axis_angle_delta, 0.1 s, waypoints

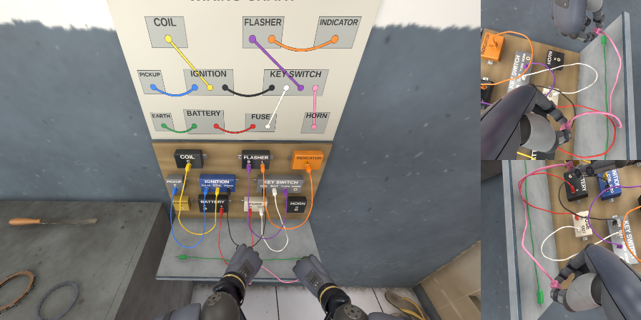R 403 -211 85, 51 -32 -80, 71 68 19, 0, tips 15 37 125, 16 59 126, 7 45 65, -10 43 57, -21 42 52. L 407 -7 141, 56 24 -79, -61 77 -20, 0, tips 14 -35 125, 16 -57 127, 6 -44 65, -10 -43 57, -22 -41 52. Base. Head 0 39. Camera 136 -1 742, 78 -1 -62, -1 -100 0

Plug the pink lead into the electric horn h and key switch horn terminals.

right position: 0.6 -0.1 0.5; rotation: 0.22 -0.18 0.96 3.9; gripper: 0.0; thumb: 0.1 1.0 -0.3; index: 0.1 -1.0 -0.3; middle: 0.0 0.0 0.0; ring: -0.1 0.0 0.0; little: 0.0 -0.1 0.0
left position: 0.1 -2.8 1.4; rotation: -0.21 -0.16 -0.97 4.6; gripper: 0.0; thumb: 0.2 -1.0 -0.3; index: 0.2 1.1 -0.4; middle: 0.0 0.0 -0.1; ring: 0.0 0.1 0.1; little: 0.1 0.0 0.1
base: 0.0 0.0 0.0
